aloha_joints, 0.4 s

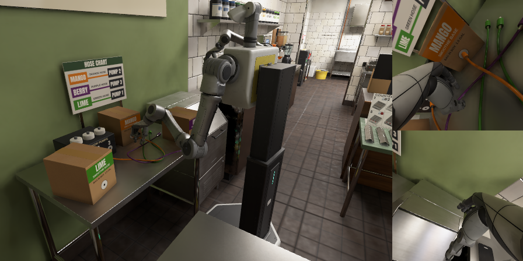R joints 43 84 -19 108 -104 80 -147, 570 -376 439, 0 0 -100, 100 0 0, 104, tips 9 -10 133, 25 112 135, 7 113 135, -11 113 131. L joints 2 16 -12 111 -13 -81 17, 534 367 73, -5 32 -95, -99 -14 0, 17, tips 15 -27 134, 17 -74 135, 7 -46 80, -11 -44 71. Torso joints 865. Base. Camera -536 1101 709, 59 -70 -41, -76 -65 2
[0.033, 0.272, -0.203, 1.942, -0.230, -1.410, 0.293, 0.16, 0.015, -0.027, 0.134, 0.017, -0.074, 0.135, 0.007, -0.046, 0.080, -0.011, -0.044, 0.071, 0.752, 1.461, -0.334, 1.891, -1.815, 1.390, -2.559, 1.00, 0.009, -0.010, 0.133, 0.025, 0.112, 0.135, 0.007, 0.113, 0.135, -0.011, 0.113, 0.131, 0.865, 0.000, 0.000, 0.000]

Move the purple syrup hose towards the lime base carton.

[0.073, 0.281, -0.148, 1.880, -0.151, -1.371, 0.301, 0.16, 0.015, -0.027, 0.134, 0.016, -0.074, 0.135, 0.007, -0.047, 0.080, -0.011, -0.044, 0.072, 0.752, 1.462, -0.333, 1.892, -1.814, 1.390, -2.559, 1.00, 0.009, -0.010, 0.133, 0.025, 0.112, 0.135, 0.007, 0.113, 0.135, -0.011, 0.113, 0.131, 0.865, 0.000, 0.000, 0.000]
